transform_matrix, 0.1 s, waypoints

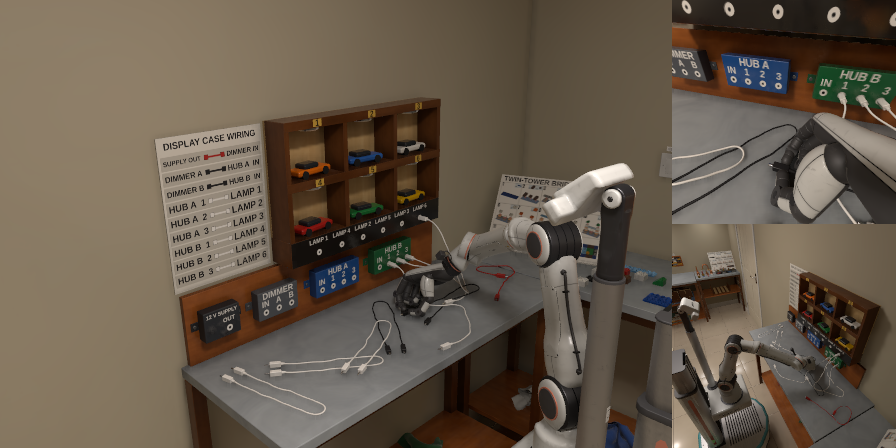R 642 -87 -2, 1 50 -87, 100 -6 -2, 0, tips 25 50 154, 26 82 157, 8 61 105, -14 57 94, -30 55 85. Base. Camera -475 1135 835, 72 -62 -31, -66 -75 -4
matrix: 0.057 0.998 0.013 0.642 0.866 -0.056 0.496 -0.087 0.496 -0.017 -0.868 -0.002; gripper: 0.000; thumb: 0.025 0.050 0.154; index: 0.026 0.082 0.157; middle: 0.008 0.061 0.105; ring: -0.014 0.057 0.094; little: -0.030 0.055 0.085
base: 0.000 0.000 0.000

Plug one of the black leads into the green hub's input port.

matrix: 0.058 0.998 0.013 0.642 0.865 -0.057 0.499 -0.087 0.499 -0.018 -0.866 -0.002; thumb: 0.026 0.061 0.150; index: 0.028 0.071 0.152; middle: 0.009 0.061 0.100; ring: -0.014 0.057 0.090; little: -0.029 0.056 0.081
